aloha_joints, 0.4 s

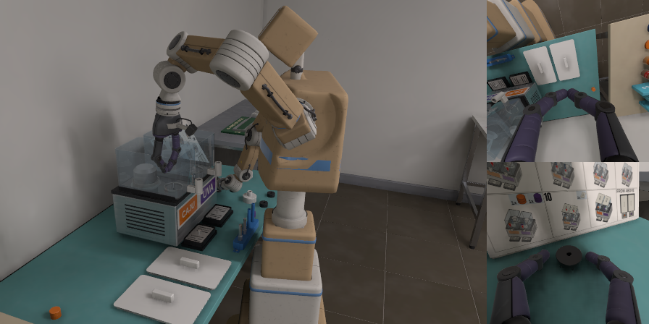R joints 30 27 -123 30 29 -53 -133, 427 -535 16, 75 -57 -35, -60 -80 0, 57, tips 0 -37 146, 0 37 146. L joints 151 44 -129 115 -76 36 37, 348 331 473, 8 -4 -100, 42 91 0, 0, tips 0 6 145, 0 -7 146. Torso joints 589. Base. Camera 77 1253 868, 7 -93 -37, -100 -9 3
[2.631, 0.775, -2.249, 2.005, -1.332, 0.626, 0.645, 0.00, 0.000, 0.006, 0.145, 0.000, -0.007, 0.146, 0.528, 0.465, -2.146, 0.519, 0.501, -0.926, -2.327, 0.45, 0.000, -0.037, 0.146, 0.000, 0.037, 0.146, 0.589, 0.000, 0.000, 0.000]

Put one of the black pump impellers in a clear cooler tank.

[2.631, 0.776, -2.249, 2.005, -1.332, 0.626, 0.645, 0.00, 0.000, 0.004, 0.144, 0.000, -0.003, 0.145, 0.527, 0.466, -2.147, 0.519, 0.502, -0.925, -2.326, 0.38, 0.000, -0.032, 0.146, 0.000, 0.032, 0.146, 0.589, 0.000, 0.000, 0.000]
